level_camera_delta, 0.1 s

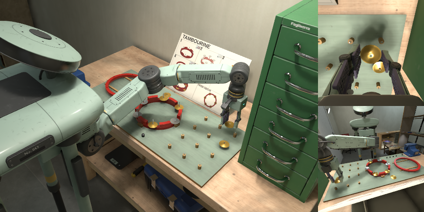R 320 838 967, 1 100 0, 72 -1 -70, 43. Base. Camera 929, 1 62 79, 100 -1 0

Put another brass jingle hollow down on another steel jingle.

R457494513500500501497 B500500500
